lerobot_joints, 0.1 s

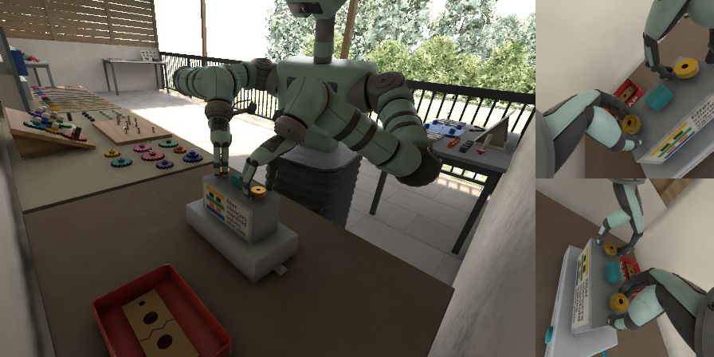R joints 89 39 -64 95 84 -76 60, 566 23 939, 2 2 -100, 78 63 2, 40, tips 13 13 104, 20 65 105, 5 65 105. L joints 62 43 -30 105 79 -109 76, 585 147 939, 1 -2 -100, -98 19 -2, 40, tips 12 -13 104, 20 -66 105, 5 -66 105. Torso joints 187. Base. Camera 947 408 1185, -74 -50 -44, -59 81 7
{"right_j1.pos": 89.3, "right_j2.pos": 38.9, "right_j3.pos": -64.2, "right_j4.pos": 94.9, "right_j5.pos": 83.9, "right_j6.pos": -76.1, "right_j7.pos": 60.0, "right_grip.pos": 49, "right_thumb_x.pos": 12.5, "right_thumb_y.pos": 13.0, "right_thumb_z.pos": 104.4, "right_index_x.pos": 20.1, "right_index_y.pos": 65.3, "right_index_z.pos": 105.3, "right_middle_x.pos": 5.4, "right_middle_y.pos": 65.5, "right_middle_z.pos": 105.1, "left_j1.pos": 62.4, "left_j2.pos": 43.2, "left_j3.pos": -29.5, "left_j4.pos": 105.3, "left_j5.pos": 78.8, "left_j6.pos": -109.3, "left_j7.pos": 75.5, "left_grip.pos": 49, "left_thumb_x.pos": 12.3, "left_thumb_y.pos": -13.3, "left_thumb_z.pos": 104.4, "left_index_x.pos": 20.1, "left_index_y.pos": -65.5, "left_index_z.pos": 105.3, "left_middle_x.pos": 5.3, "left_middle_y.pos": -65.7, "left_middle_z.pos": 104.9, "t1.pos": 187.0, "forward.pos": 0.0, "left.pos": 0.0, "turn_left.pos": 0.0}

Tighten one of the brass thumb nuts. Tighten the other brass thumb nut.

{"right_j1.pos": 89.3, "right_j2.pos": 38.9, "right_j3.pos": -64.2, "right_j4.pos": 94.9, "right_j5.pos": 83.9, "right_j6.pos": -76.1, "right_j7.pos": 60.0, "right_grip.pos": 56, "right_thumb_x.pos": 12.6, "right_thumb_y.pos": 11.1, "right_thumb_z.pos": 104.9, "right_index_x.pos": 20.1, "right_index_y.pos": 68.4, "right_index_z.pos": 105.3, "right_middle_x.pos": 4.9, "right_middle_y.pos": 67.5, "right_middle_z.pos": 105.1, "left_j1.pos": 62.4, "left_j2.pos": 43.2, "left_j3.pos": -29.5, "left_j4.pos": 105.3, "left_j5.pos": 78.8, "left_j6.pos": -109.3, "left_j7.pos": 75.5, "left_grip.pos": 55, "left_thumb_x.pos": 12.3, "left_thumb_y.pos": -10.7, "left_thumb_z.pos": 104.4, "left_index_x.pos": 20.1, "left_index_y.pos": -68.1, "left_index_z.pos": 105.3, "left_middle_x.pos": 5.3, "left_middle_y.pos": -67.2, "left_middle_z.pos": 104.9, "t1.pos": 187.0, "forward.pos": 0.0, "left.pos": -0.1, "turn_left.pos": 0.0}
